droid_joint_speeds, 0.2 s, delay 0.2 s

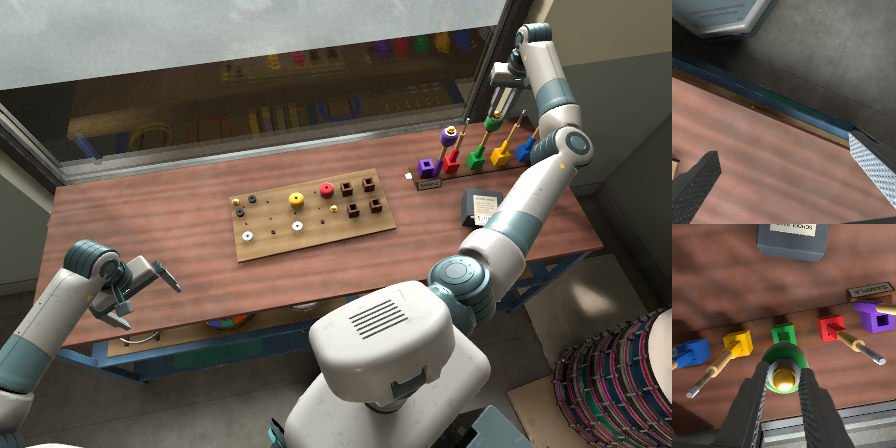R joints 59 86 -44 52 -101 100 -166, 380 -889 271, 0 0 -100, 77 64 0, 31. L joints 90 46 -86 110 -88 94 -116, 570 234 253, 0 0 -100, 0 100 0, 128. Torso joints 747. Base. Camera 42 91 1176, 37 -32 -87, -67 -74 -1

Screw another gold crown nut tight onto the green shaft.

[0.02, -0.01, 0.01, -0.01, -0.02, 0.01, -0.02, 1.00, 0.00, 0.00, 0.00, 0.00, 0.00, 0.00, 0.00, 0.00, 0.000, 0.000, 0.000, 0.00]
